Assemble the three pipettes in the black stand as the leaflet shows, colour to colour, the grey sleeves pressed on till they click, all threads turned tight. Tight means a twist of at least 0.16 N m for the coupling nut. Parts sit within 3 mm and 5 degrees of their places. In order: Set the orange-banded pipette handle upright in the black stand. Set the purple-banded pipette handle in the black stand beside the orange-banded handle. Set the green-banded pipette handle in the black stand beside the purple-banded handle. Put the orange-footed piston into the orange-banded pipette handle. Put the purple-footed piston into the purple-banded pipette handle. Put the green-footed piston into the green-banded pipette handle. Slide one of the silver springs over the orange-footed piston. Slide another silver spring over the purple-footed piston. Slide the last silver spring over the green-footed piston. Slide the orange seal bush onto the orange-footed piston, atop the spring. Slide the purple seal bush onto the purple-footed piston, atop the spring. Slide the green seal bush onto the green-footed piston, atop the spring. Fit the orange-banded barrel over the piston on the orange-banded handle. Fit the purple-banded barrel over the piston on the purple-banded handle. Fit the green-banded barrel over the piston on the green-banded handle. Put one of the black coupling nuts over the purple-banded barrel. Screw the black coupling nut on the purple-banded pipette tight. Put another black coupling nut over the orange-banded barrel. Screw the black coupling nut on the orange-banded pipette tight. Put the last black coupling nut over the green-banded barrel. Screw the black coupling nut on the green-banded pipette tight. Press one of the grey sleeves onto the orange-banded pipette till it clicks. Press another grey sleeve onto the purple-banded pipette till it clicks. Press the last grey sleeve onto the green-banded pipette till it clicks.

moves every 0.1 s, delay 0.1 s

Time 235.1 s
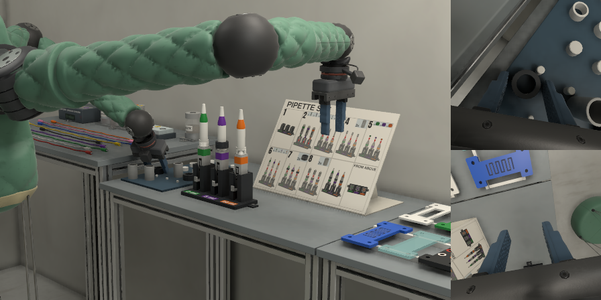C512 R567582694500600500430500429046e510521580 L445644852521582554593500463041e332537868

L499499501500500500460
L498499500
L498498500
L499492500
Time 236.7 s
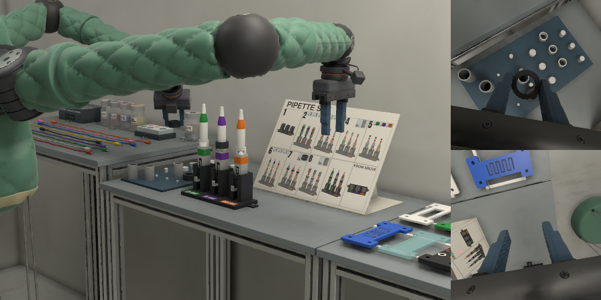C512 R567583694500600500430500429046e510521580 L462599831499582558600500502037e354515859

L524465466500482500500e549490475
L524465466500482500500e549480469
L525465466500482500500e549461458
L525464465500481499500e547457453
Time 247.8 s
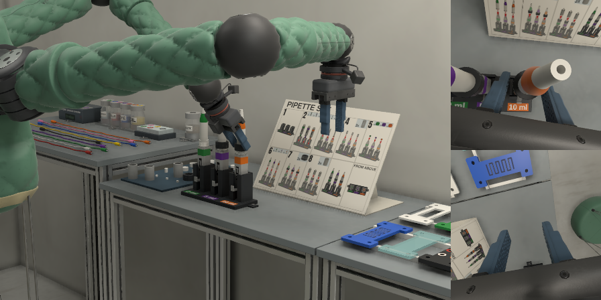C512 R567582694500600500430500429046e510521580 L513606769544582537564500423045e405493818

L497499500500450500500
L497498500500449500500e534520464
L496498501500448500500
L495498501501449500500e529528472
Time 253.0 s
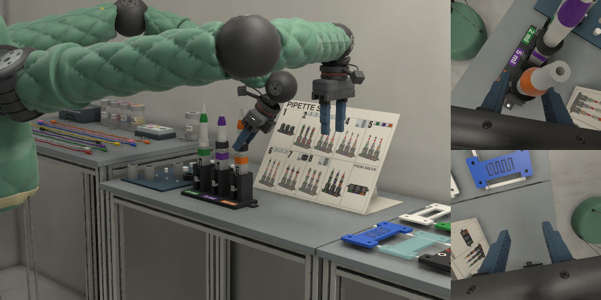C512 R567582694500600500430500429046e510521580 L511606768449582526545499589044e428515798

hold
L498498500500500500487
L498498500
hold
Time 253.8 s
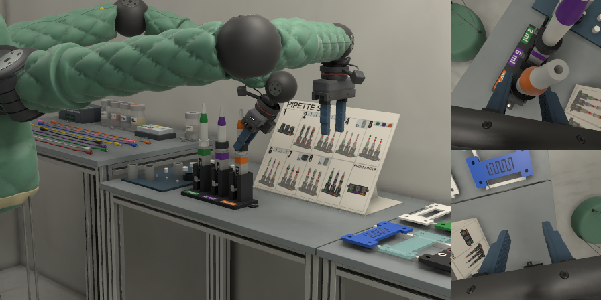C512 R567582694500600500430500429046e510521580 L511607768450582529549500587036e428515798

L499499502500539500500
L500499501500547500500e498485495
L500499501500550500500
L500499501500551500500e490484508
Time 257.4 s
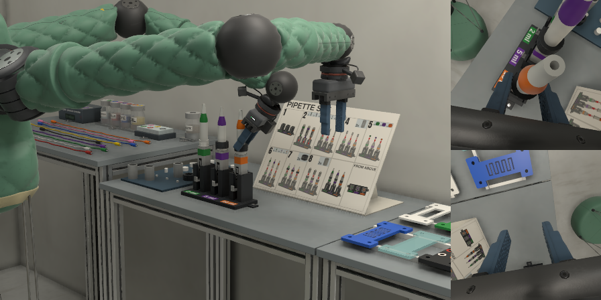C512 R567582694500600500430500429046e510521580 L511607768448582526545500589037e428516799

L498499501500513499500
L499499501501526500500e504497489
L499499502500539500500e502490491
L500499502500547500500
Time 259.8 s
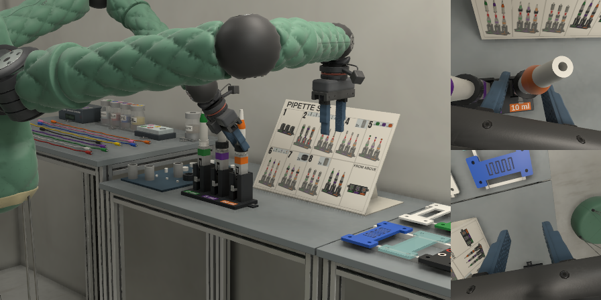C512 R567582694500600500430500429046e510521580 L513607768550582528549500413045e402495822

L499499501500487500500e515504486
L498499501500474500500
L498498500500461500500
L497499500500452500500e537514463
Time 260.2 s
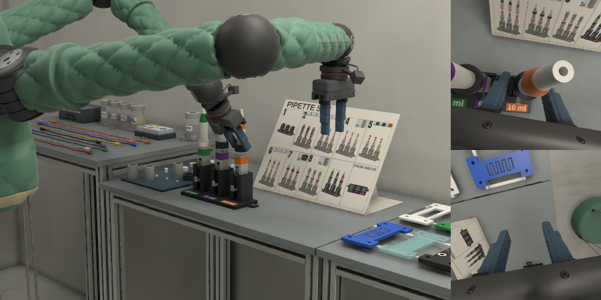C512 R567582694500600500430500429046e510521580 L513607769538582543576500435045e409495815

L497499500500450500500
L496498501500448500500e534522465
L495499501500449500500e530525469
L495498501501449500500e527530474
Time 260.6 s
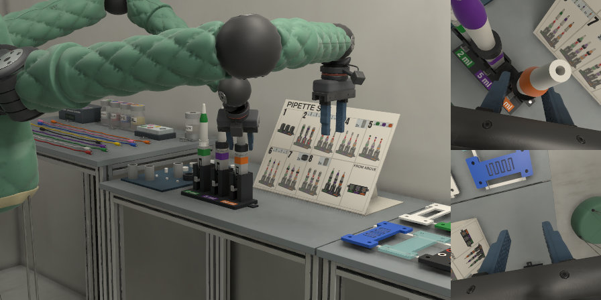C512 R567583694500600500430500429046e510521580 L512607769499582557600500502045e420501802

L495498500500449500500e526535479
L496498499500449500500e521535484
L497498499500449500500e518535488
L497499499500456500500
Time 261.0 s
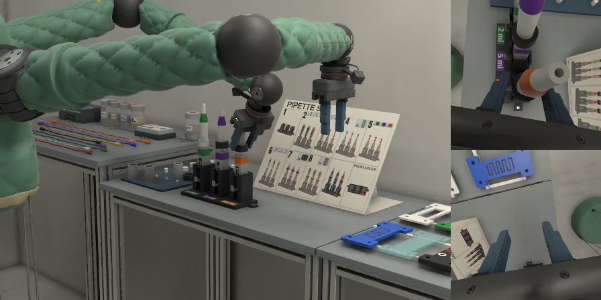C512 R567582694500600500430500429046e510521580 L511607769460582541571500570045e427511798

L497499499500468500500
L497499499500480500487
hold
hold
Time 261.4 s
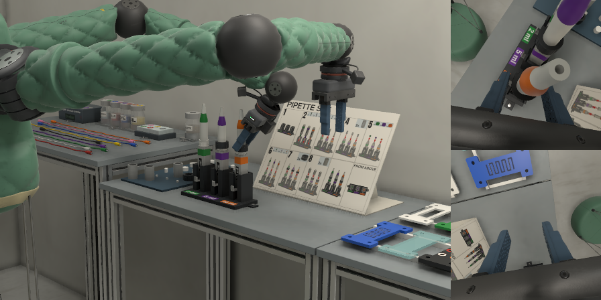C512 R567582694500600500430500429046e510521580 L511607768448582526545500589045e428516799

hold
hold
L499499501500500500494
L499499501500505500500e507504488
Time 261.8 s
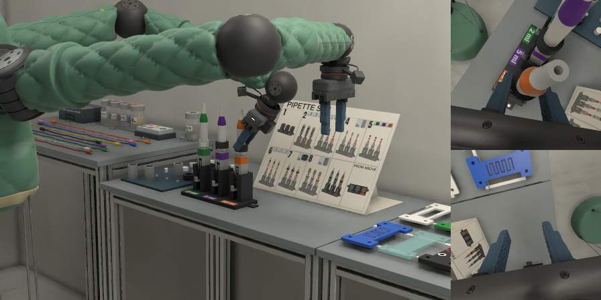C512 R567582694500600500430500429046e510521580 L511607768448582526545500589037e428517799

L499499501500513499500e506501489
L499499501501526499500
L499499501500539499500e501490493
L500499501500548500500
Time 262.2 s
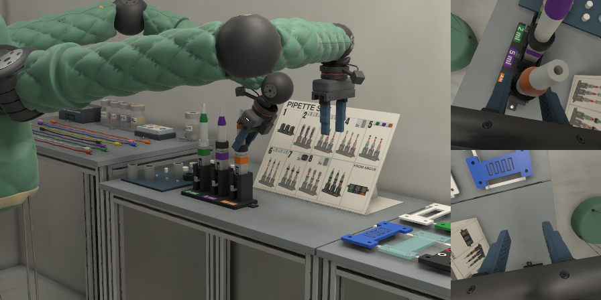C512 R567582694500600500430500429046e510521580 L511607769461582542573500568037e427511798

L500499501500550500500e494484502
L500499501500551500500
L500499501500552500500e486485514
L500499500500551500500
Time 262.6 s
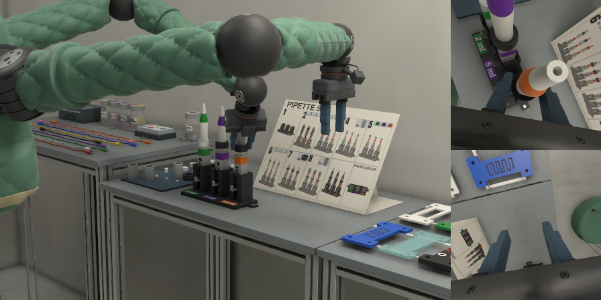C512 R567582694500600500430500429046e510521580 L512607769494582557599500511037e423503801

L500499500500551501500e480490524
L500499500500550501500
L500499499499550501500e474498533
L499499499499545501500
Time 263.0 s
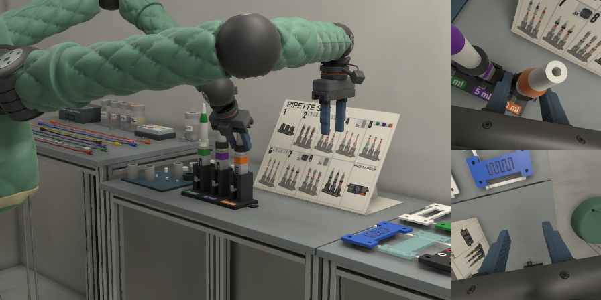C512 R567582694500600500430500429046e510521580 L513607769535581547580500440037e412496811

L498499499500533500500
L498499499500521500510
L498499500500508501507
hold
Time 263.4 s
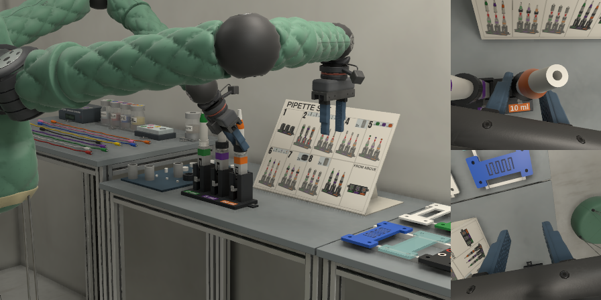C512 R567582694500600500430500429046e510521580 L513607768551581528548500412046e402495822

hold
L499498500500495500500
L498498501500487500500e515504486
L498499501500474500500
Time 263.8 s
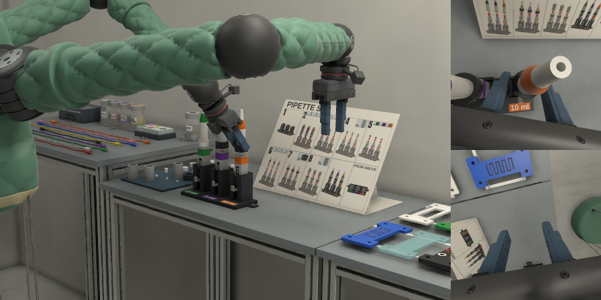C512 R567582694500600500430500429046e510521580 L513607768548582532556500417044e404495821

L498499501500461500500e532509468
L497499501500452500500
L497498500500449500500e536518463
L496498501500449500500
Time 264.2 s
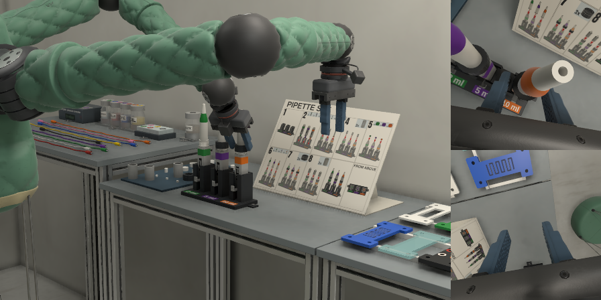C512 R567582694500600500430500429046e510521580 L513607769524582552591500458044e412496811

L496498501501449500500e530527470
L495499501501449500500e527529473
L496498499500449500500e524532478
L496497499500449500500e521535484
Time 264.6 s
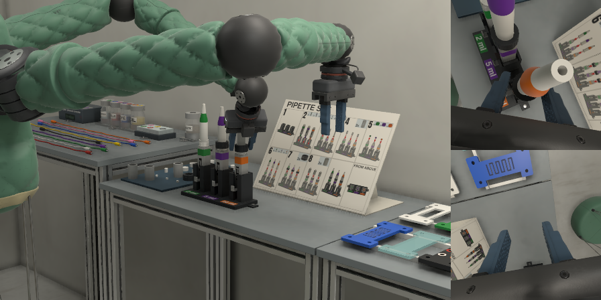C512 R567582694500600500430500429046e510521580 L512607769483582555595500530044e423504801

L496499499500450500500e517535489
L497499499500456500500e513531492
L498498500501468500500
L498498500501480500500
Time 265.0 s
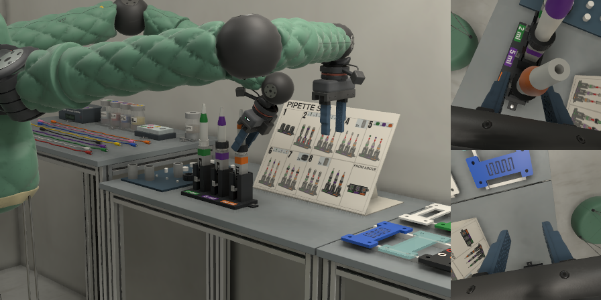C512 R567583694500600500430500429046e510521580 L511607768451582530552500585044e428515798

L498498500500491499500
hold
hold
L498499500
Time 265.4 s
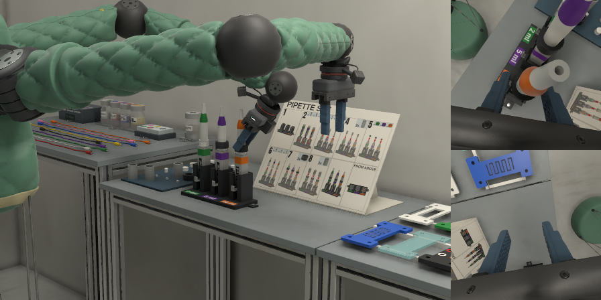C512 R567582694500600500430500429046e510521580 L511607768449582526545500589044e428516799

hold
L498499500500500500487
hold
hold
hold
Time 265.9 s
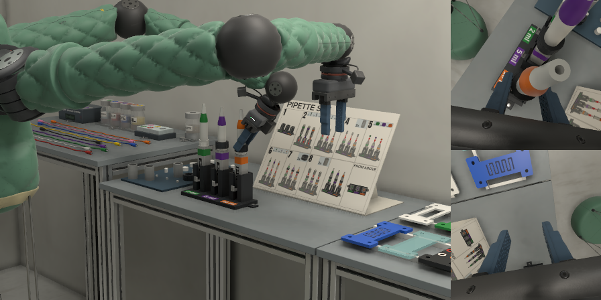C512 R567582694500600500430500429046e510521580 L511607768449582526545500589037e428516799

L498498501500502500500
L499498501500509500500
L499498501500519500500e506501489
L499499501501533500500
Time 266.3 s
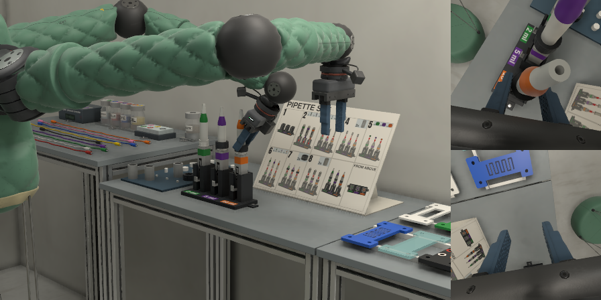C512 R567582694500600500430500429046e510521580 L511607769451582530552500585037e428516799

L500499501501544499500e500487493
L500499501500550500500
L500499501500550500500e492483505
L500499501500550500500
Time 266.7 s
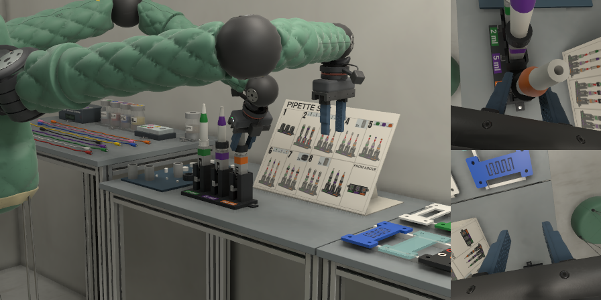C512 R567582694500600500430500429046e510521580 L512607769484582556596499528037e423505800

L500499501500550500500e485485515
L500499500500550501500
L500499500500551501500e478492526
L500499500500549501500
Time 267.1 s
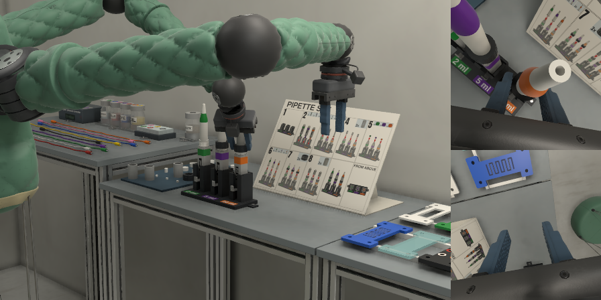C512 R567582694500600500430500429046e510521580 L513607769521581554594500465037e416498807

L499499499500549501500e474500533
L498499499500538501500
L498499499500527501510
L498499500500513501507
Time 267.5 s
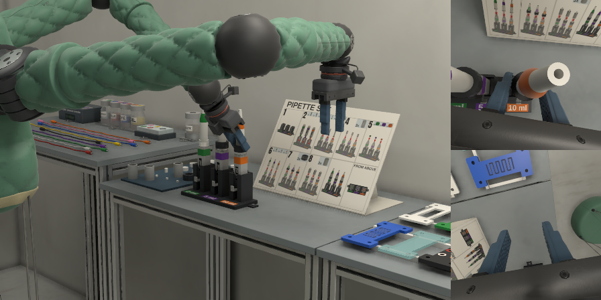C512 R567582694500600500430500429046e510521580 L513607768549581532555500416037e404495820

hold
L499498500
L499498500500498500500
L499498501500491500500
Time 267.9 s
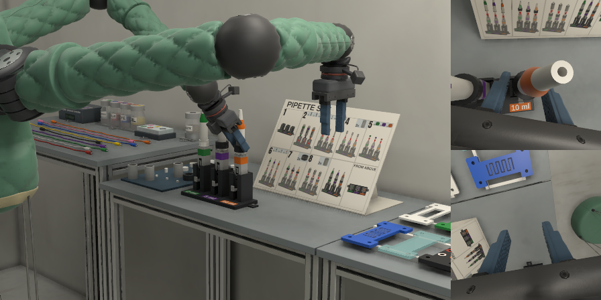C512 R567582694500600500430500429046e510521580 L513607768550582529549501413044e402496822

L498499502499481500500e518505484
L498499501499467500500
L497499500500456500500
L497499500501450500500e537517462
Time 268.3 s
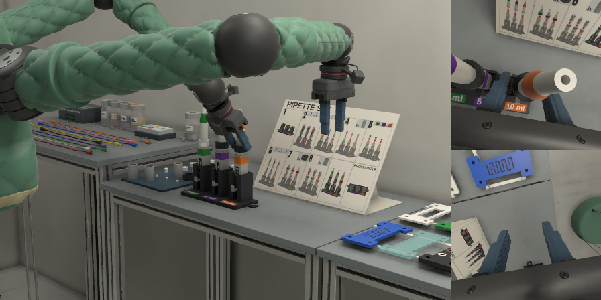C512 R567582694500600500430500429046e510521580 L513607769538582543575500434044e407496817

L497498501501448500500
L496497501500448500500e532523467
L495498501500448500500e529527471
L495498500500450500500e526531476
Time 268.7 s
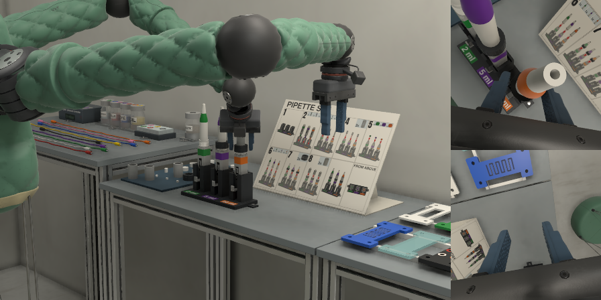C512 R567582694500600500430500429046e510521580 L512607769493582557599500512044e422503802

L496499499500449500500e523536481
L497498499500449500500e519536486
L497498499501452500500
L497499500501462500500e511527493
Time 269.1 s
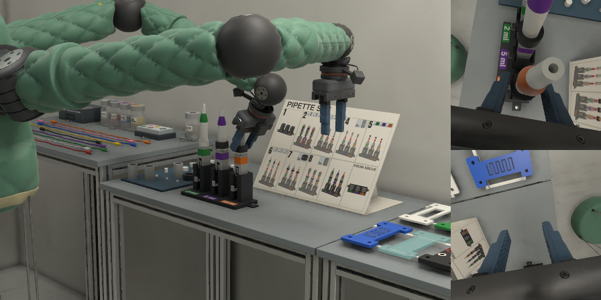C512 R567582694500600500430500429046e510521580 L511607769460582541572500570044e427511798

L497499500500474500487
L498498500500486499500
hold
L498499500
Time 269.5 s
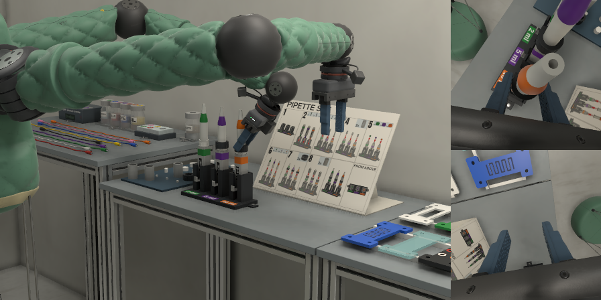C512 R567582694500600500430500429046e510521580 L511607768449582526545500589037e428517799

L498499500500502500500
L499499500500509500494
L499499501500519500500
L499499501500532500500e503493490
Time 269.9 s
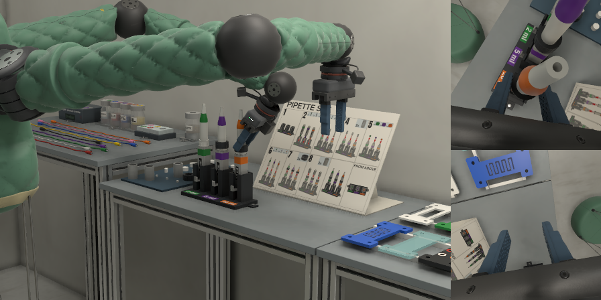C512 R567582694500600500430500429046e510521580 L511607768451582531553500585037e428516799

L499499502500543500500
L499499502500549500500e495484500
L500499502500551500500
L500499501500551500500e488483510
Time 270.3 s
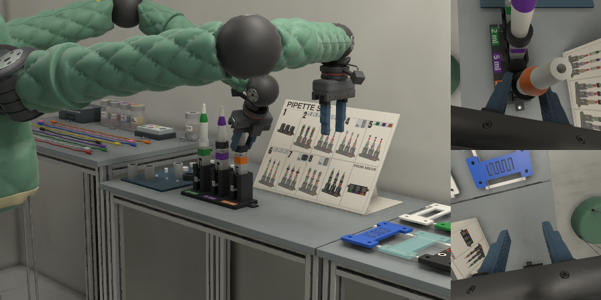C512 R567582694500600500430500429046e510521580 L512607769479582553593499538037e425508799

L500499501500551501500
L500499500500550501500e482489521
L500499500500551501500
L500499500500550501500e476496530
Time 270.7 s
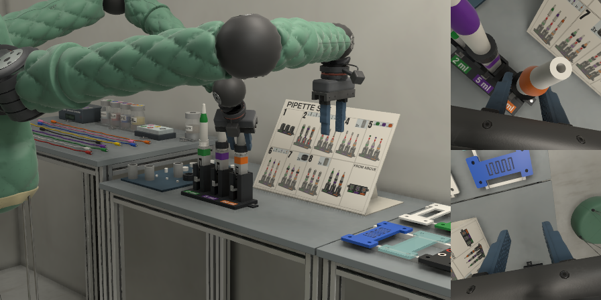C512 R567582694500600500430500429046e510521580 L513607769526582552590500456037e414498810

L499499500500548501500
L498499499500539500500
L498499500500527500500e487505517
L498499500500514501500
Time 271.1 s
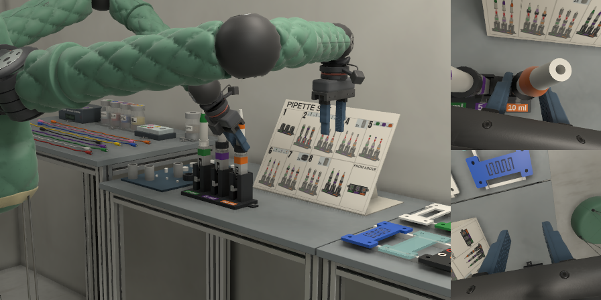C512 R567582694500600500430500429046e510521580 L513607768549581532555499417037e404497821

hold
hold
hold
L498499501500500500510
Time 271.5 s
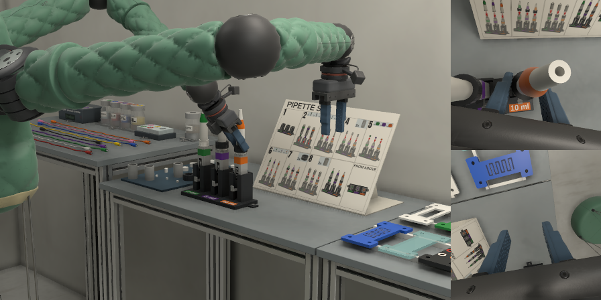C512 R567582694500600500430500429046e510521580 L513607768551582528548500412037e402496823

L498499501500500500507
hold
hold
L499498499500498500500
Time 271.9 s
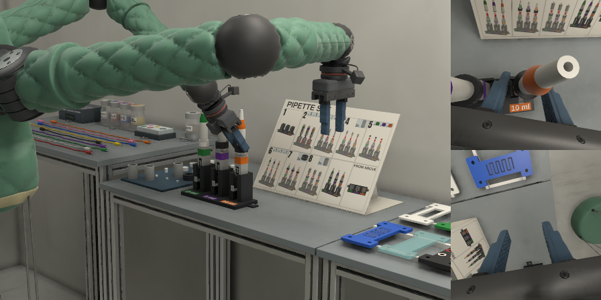C512 R567582694500600500430500429046e510521580 L513607769551582528548500412044e402496823

L498498500500491500500
L498498501500481500500
L498499501500468500500
L498499500500456500500e536511464
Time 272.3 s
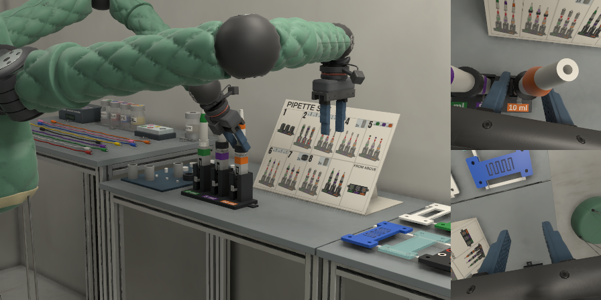C512 R567582694500600500430500429046e510521580 L513607769541582540570500428044e407497818

L497499501500450500500
L497498501501449500500e535519463
L496498501500448500500
L496497500500449500500e529529472
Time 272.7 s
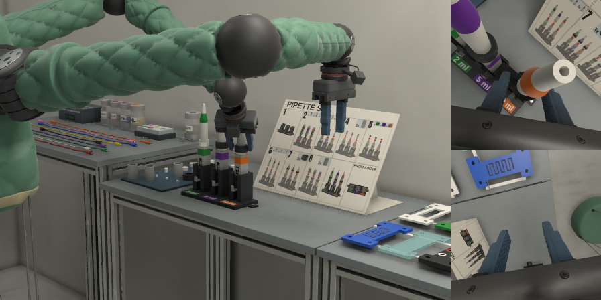C512 R567583694500600500430500429046e510521580 L513608769510582557599500484044e417500807

L495498500500449500500e526531476
L496498499500450500500e522532480
L496499499500449500500e519535485
L497499499500452500500e515535491
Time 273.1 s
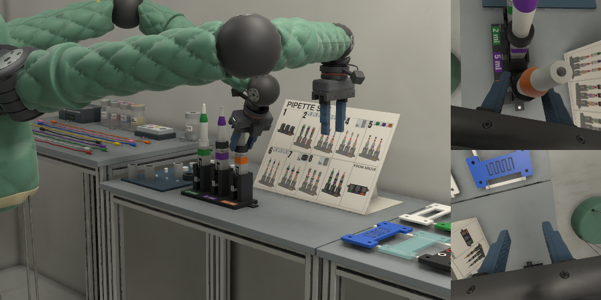C512 R567582694500600500430500429046e510521580 L511607769464582545578500562044e426511799

L497498500501461500500
L497499500501474500484
L497499500500487500500
hold
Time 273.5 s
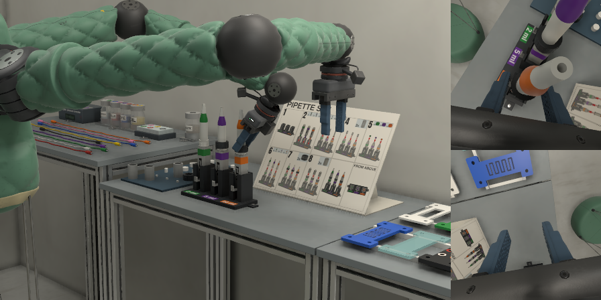C512 R567582694500600500430500429046e510521580 L511608768449582526545500589038e428518800

hold
L499498499500502500500
L499498500500509500500e506503489
L499498501500519499500
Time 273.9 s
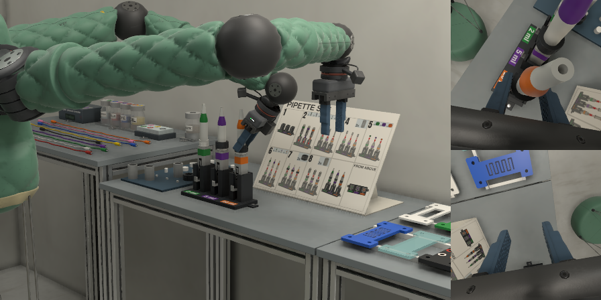C512 R567582694500600500430500429046e510521580 L511608768449582527547500588037e428518800

L499498501500532499500e503492491
L500498501500544500500
L500498501500549500500e496484499
L500498501500551500500
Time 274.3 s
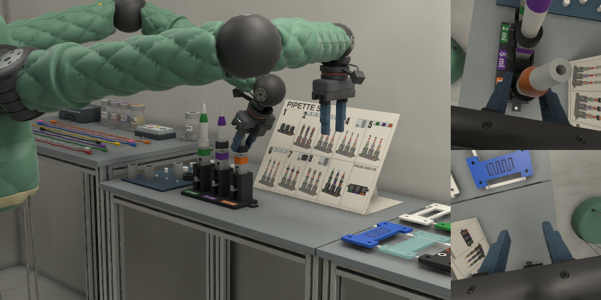C512 R567582694500600500430500429046e510521580 L512608769474582551589499546037e425509799

L500498501499551500500e488484511
L500498500500550501500
L500498500500551501500e481488521
L500498499500551501500
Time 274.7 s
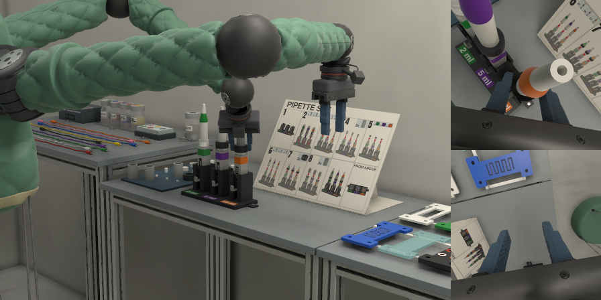C512 R567582694500600500430500429046e510521580 L513608769510581557599499483037e419501805

L499498499500552501500e475496531
L499498499500550501500
L499498500500540501500
L499498500500529501500e486505519
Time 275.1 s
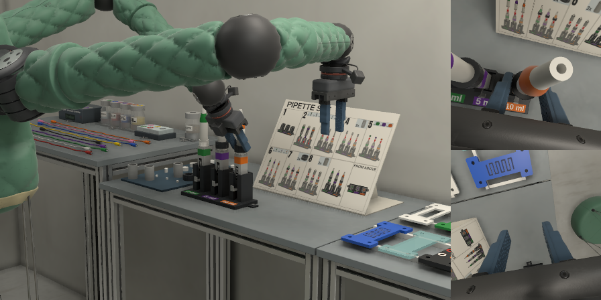C512 R567582694500600500430500429046e510521580 L513608769546582535560500420038e405497820

L497498499500516501500
hold
hold
hold
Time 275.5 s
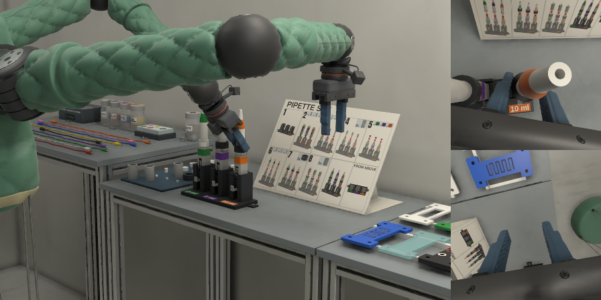C512 R567583694500600500430500429046e510521580 L514608768550582528549500413037e402496823

L496498500500500500510
L496498500500500500508
L497498500
hold
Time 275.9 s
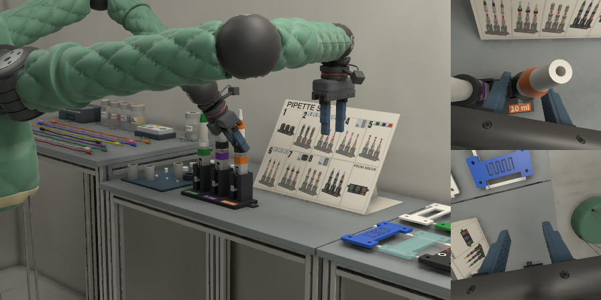C512 R567582694500600500430500429046e510521580 L513607768551581528549500413045e402496823

L499499500500499501500
L499500501500492501500
L499499501499482500500
L498499501499468500500e526508475
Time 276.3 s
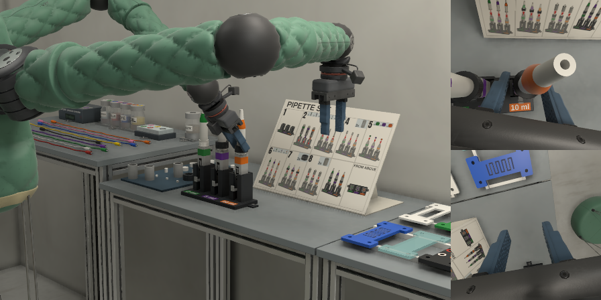C512 R567582694500600500430500429046e510521580 L513608769548582532555501417045e403496822

L497499501500457500500
L497498501501451500500
L497498501501450500500e535520464
L496498501500450500500
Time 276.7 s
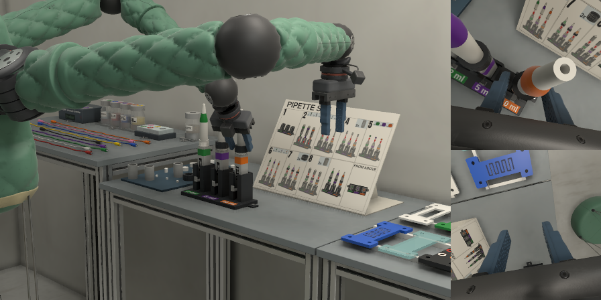C512 R567583694500600500430500429046e510521580 L513608769521582553593500463045e413499811

L496498501500450500500e529526471
L496498501500451500500e525529476
L496498500501453500500e522531480
L496499499501463500500e517529486
